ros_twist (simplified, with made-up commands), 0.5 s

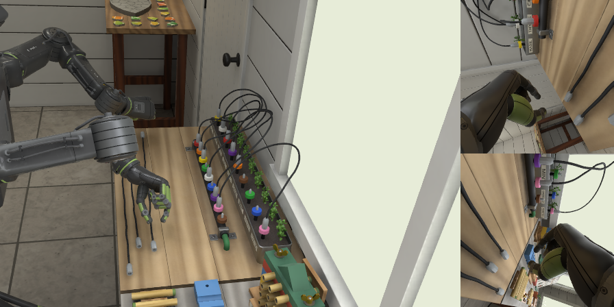R 454 -137 85, 0 -79 -61, 100 -1 1, 9, tips 16 29 123, 16 64 125, 6 43 74, -10 40 66, -22 39 59. L 469 403 85, 5 79 -61, -100 7 0, 10, tips 15 -29 124, 15 -64 125, 7 -44 74, -10 -40 66, -21 -39 60. Base. Camera 327 -1168 936, 24 82 -53, 97 -23 9

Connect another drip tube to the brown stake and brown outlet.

right_twist: {linear: {x: -0.005, y: -0.008, z: -0.110}, angular: {x: 0.00, y: 0.00, z: 0.00}}
right_gripper: {position: 0.010}
right_thumb: {thumb_x: -0.002, thumb_y: -0.007, thumb_z: 0.003}
right_index: {index_x: -0.002, index_y: 0.005, index_z: 0.002}
right_middle: {middle_x: 0.001, middle_y: 0.000, middle_z: 0.002}
right_ring: {ring_x: 0.000, ring_y: 0.000, ring_z: 0.002}
right_little: {little_x: 0.000, little_y: 0.000, little_z: 0.000}
left_twist: {linear: {x: 0.004, y: 0.000, z: -0.112}, angular: {x: 0.00, y: 0.00, z: 0.02}}
left_gripper: {position: 0.010}
left_thumb: {thumb_x: 0.000, thumb_y: 0.000, thumb_z: 0.000}
left_index: {index_x: 0.000, index_y: 0.000, index_z: 0.000}
left_middle: {middle_x: 0.000, middle_y: 0.000, middle_z: 0.000}
left_ring: {ring_x: 0.000, ring_y: 0.000, ring_z: 0.000}
left_little: {little_x: 0.000, little_y: 0.000, little_z: 0.000}
cmd_vel: {linear: {x: 0.000, y: 0.000}, angular: {z: 0.000}}
